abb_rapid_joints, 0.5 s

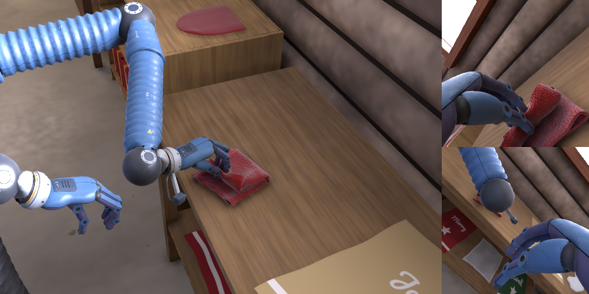R joints 103 35 -82 123 -114 62 -133, 621 69 961, 12 13 -98, 66 73 18, 35, tips 15 16 144, 23 66 143, 6 66 142, -10 68 138. L joints 106 52 -107 116 26 -116 114, 751 404 853, 29 49 -82, -42 -71 -57, 10, tips 15 -27 145, 24 -52 143, 6 -52 143, -11 -51 138. Torso joints 223. Camera 1100 -407 1710, -29 69 -66, 92 39 0
T_ROB_R: MoveAbsJ [103.4,35.0,-81.7,123.0,-114.4,62.2,-132.8], vmax, fine, tool0;
T_ROB_R: g_MoveTo 35.0;
T_ROB_R: Set_thumb [15.0,16.2,144.5];
T_ROB_R: Set_index [22.8,66.0,142.6];
T_ROB_R: Set_middle [6.0,66.4,142.1];
T_ROB_R: Set_ring [-10.4,67.5,137.7];
T_ROB_L: MoveAbsJ [105.6,52.5,-106.9,116.2,25.7,-115.7,114.3], vmax, fine, tool0;
T_ROB_L: g_MoveTo 10.0;
T_ROB_L: Set_thumb [14.9,-26.9,145.1];
T_ROB_L: Set_index [23.6,-51.6,142.7];
T_ROB_L: Set_middle [6.0,-52.2,142.8];
T_ROB_L: Set_ring [-10.6,-51.1,137.9];
Set_torso [223.2];

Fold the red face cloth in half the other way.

T_ROB_R: MoveAbsJ [103.2,35.1,-81.8,123.0,-114.6,62.1,-132.8], vmax, fine, tool0;
T_ROB_R: g_MoveTo 35.2;
T_ROB_R: Set_thumb [15.2,15.7,144.7];
T_ROB_R: Set_index [22.8,65.9,142.6];
T_ROB_R: Set_middle [6.0,67.0,142.3];
T_ROB_L: MoveAbsJ [109.7,54.5,-99.2,118.2,40.8,-112.1,108.4], vmax, fine, tool0;
T_ROB_L: g_MoveTo 35.0;
T_ROB_L: Set_thumb [14.8,-16.2,144.1];
T_ROB_L: Set_index [22.6,-66.9,141.7];
T_ROB_L: Set_middle [6.0,-67.0,141.7];
T_ROB_L: Set_ring [-10.6,-66.9,137.7];
Set_torso [225.5];
